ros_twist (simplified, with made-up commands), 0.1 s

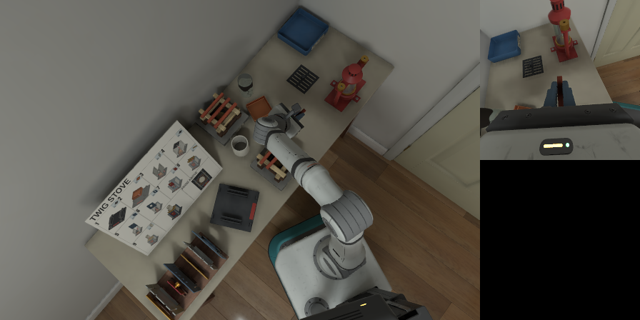R 549 -83 144, 25 -69 -68, -96 -26 -9, 10. Camera 142 218 1340, 28 -4 -96, -42 -90 -9

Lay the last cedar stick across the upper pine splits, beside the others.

twist: {linear: {x: -0.167, y: 0.128, z: 0.027}, angular: {x: 0.00, y: 0.07, z: 0.20}}
gripper: {position: 0.006}
